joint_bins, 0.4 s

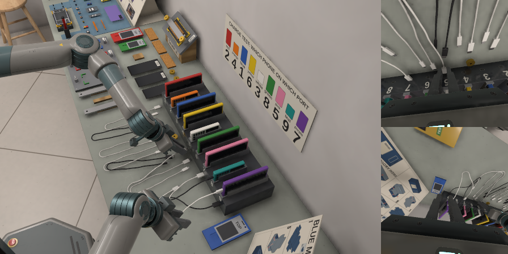R joints 96 75 -97 125 -110 62 -140, 593 -373 210, 51 14 -85, -26 96 0, 25. L joints 81 10 -106 86 -132 69 -90, 732 -24 38, 54 1 -84, -1 100 1, 15. Torso joints 741. Base. Camera 435 -801 1122, 26 60 -75, 92 -40 0

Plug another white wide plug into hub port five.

128 128 128 128 128 128 128 49 128 127 128 122 130 125 124 0 128 128 128 128
